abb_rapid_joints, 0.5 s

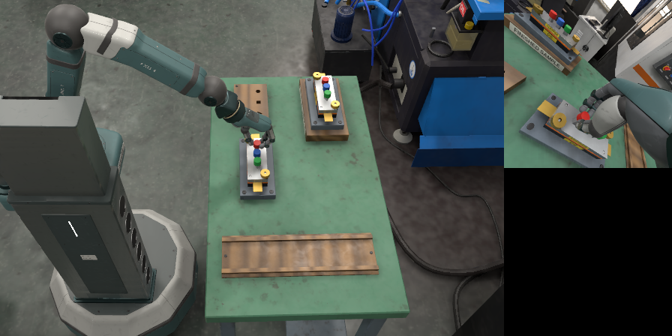R joints 93 9 117 17 0, 46 -514 93, 0 -1 -100, -5 -100 1, 13, tips 16 31 124, 24 59 125, 6 60 125. Torso joints 483. Base. Camera -858 -496 1171, 60 0 -80, 0 -100 1
MoveAbsJ [93.2,8.7,116.8,16.9,-0.3], vmax, fine, tool0;
g_MoveTo 13.4;
Set_thumb [15.8,31.2,124.1];
Set_index [24.1,59.2,124.8];
Set_middle [5.5,60.1,124.5];
Set_torso [482.9];
Set_base [0.0,0.0,0.0];

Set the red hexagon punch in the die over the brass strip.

MoveAbsJ [93.1,9.3,117.2,16.0,-1.3], vmax, fine, tool0;
g_MoveTo 0.6;
Set_thumb [16.1,39.1,122.1];
Set_index [23.6,56.9,124.0];
Set_middle [5.5,54.8,122.2];
